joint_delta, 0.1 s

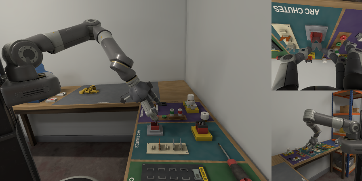R joints -19 72 -68 125 -45 -62 30, 495 -340 90, 37 -29 -88, 66 75 3, 31, tips 0 -29 175, 30 94 177, 0 26 178, -30 94 177. Torso joints 824. Base. Camera 71 -812 414, 54 78 -30, 80 -59 -8

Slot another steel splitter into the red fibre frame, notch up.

R485514517536615498425485t500507498i500500500m500488497r500500500 B500500500
